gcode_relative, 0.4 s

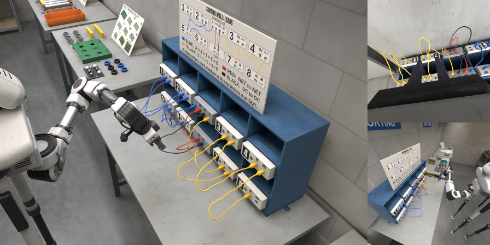R 663 -117 325, 50 -1 -86, 1 100 -1, 32. Base. Camera 279 -976 1173, 39 68 -62, 87 -50 0

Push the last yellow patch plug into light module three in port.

G91 G1 X-5.0 Y1.2 Z0.5
